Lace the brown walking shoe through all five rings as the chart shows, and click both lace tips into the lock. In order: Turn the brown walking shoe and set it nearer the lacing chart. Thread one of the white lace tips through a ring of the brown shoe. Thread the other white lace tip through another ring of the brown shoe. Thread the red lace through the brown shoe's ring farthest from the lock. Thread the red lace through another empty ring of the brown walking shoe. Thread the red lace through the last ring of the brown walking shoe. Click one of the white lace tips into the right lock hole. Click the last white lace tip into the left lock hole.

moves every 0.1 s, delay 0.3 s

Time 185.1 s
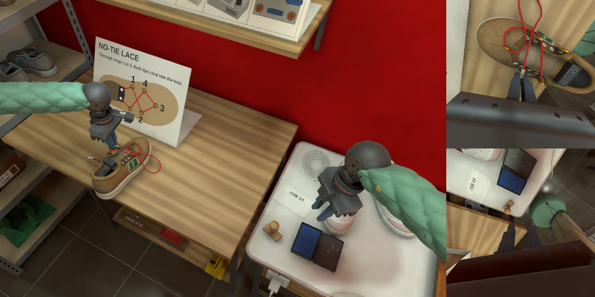C552 R559688342474596495520500402024e618616227 L404713419498600493470493405006e291626376

L482503504
L479502505
L477501506
L474500507
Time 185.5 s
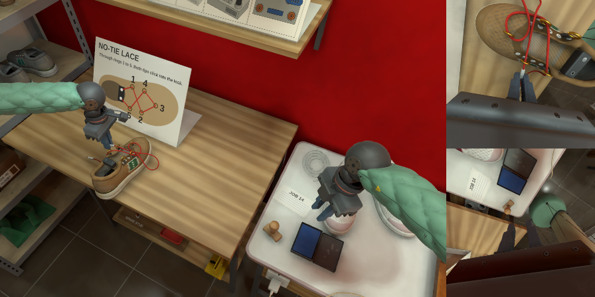C552 R559688342474596495520500402024e618616227 L398714420498600493470493405006e288627374

L471501509501500500500e490499492
L467502511502501502500e490498492
L462504514504502503500e489497491
L460505516505502504500
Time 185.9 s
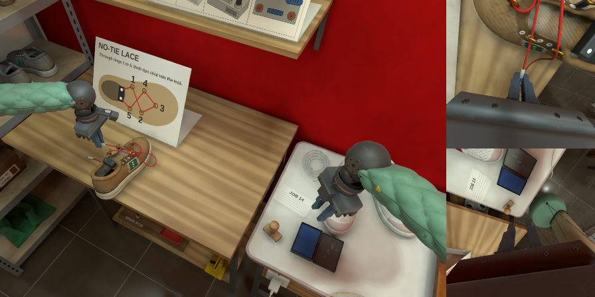C552 R559688342474596495520500402024e618616227 L389715423498600493470493405006e282627370

L459505517505502504500
L460505517504502504500
L462505515504502504500
L469503512504502504500
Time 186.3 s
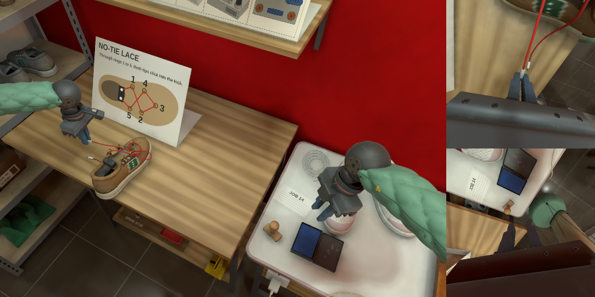C552 R559688342474596495520500402024e618616227 L375717429494600498468496405006e276626365

L479502508
L489500504
hold
hold
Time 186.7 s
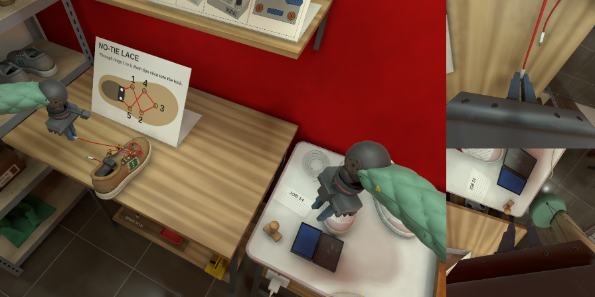C552 R559688342474596495520500402024e618615227 L360720435489599503466499406006e270626360

hold
hold
L493500502e504498504
L484501505
L476502508501500500500
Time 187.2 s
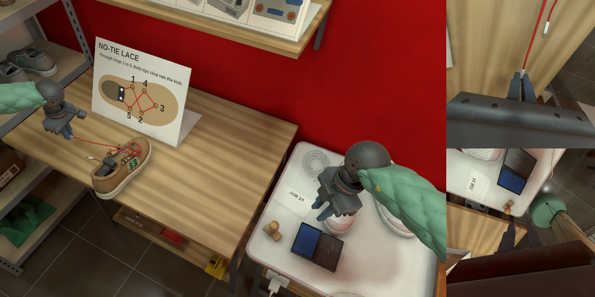C552 R559688342474596495520500402024e618615227 L357720436488599504465500406006e269626359

L473503508
L471503509
L471503510
L471503510
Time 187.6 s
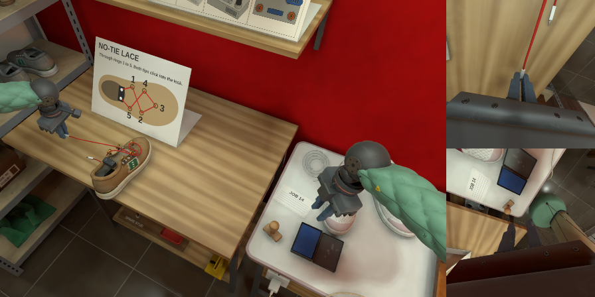C552 R559688342474596495520500402024e618615227 L351721439488599505465500406006e268625357

L473504509
L483509505e502502502
L494515501e508503509
L505517498e511506512
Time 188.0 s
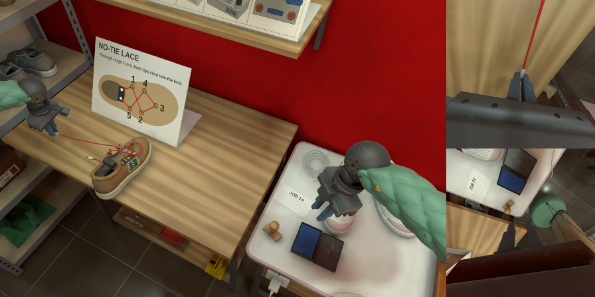C552 R559688342474596495520500402024e618615227 L339723443488599505465500406006e264626353

L509517496
L508514496
L505511496500500500518
L502506497
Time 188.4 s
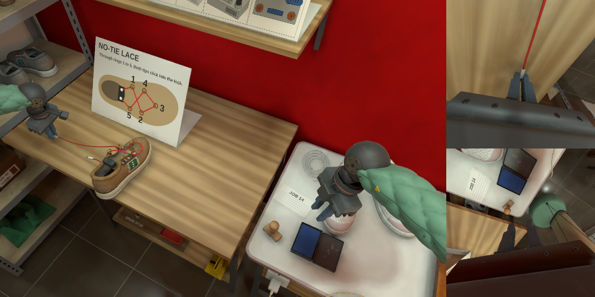C552 R559688342474596495520500402024e618616227 L337729444488599505465500406006e264627354

hold
hold
hold
hold
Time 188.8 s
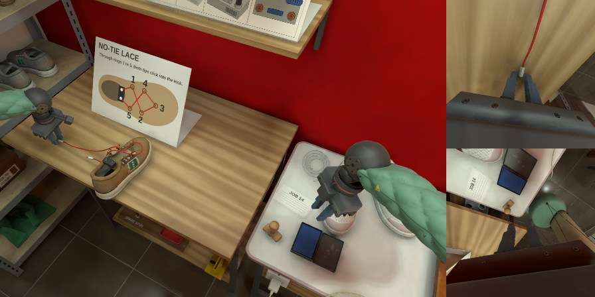C552 R559688342474596495520500402024e618616227 L339733443488599505465500406024e266629355

hold
L506495497499500497500
L512490495498500494500
L516490494497500492500
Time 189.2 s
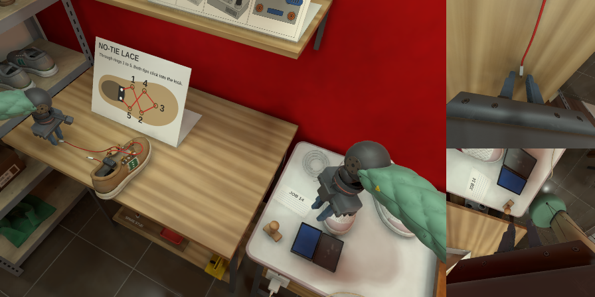C552 R559688342474596495520500402024e618616227 L339733443488599505465500406023e266629355

L517494493497500491500
L511498495498500494500
hold
L500499499
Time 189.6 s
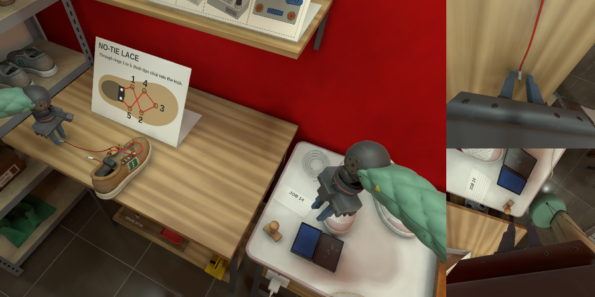C552 R559688342474596495520500402024e618616227 L344731441496600501465500406024e265629354

hold
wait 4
L501500500500496499500
L502501501500490499500
L503502501500486500500
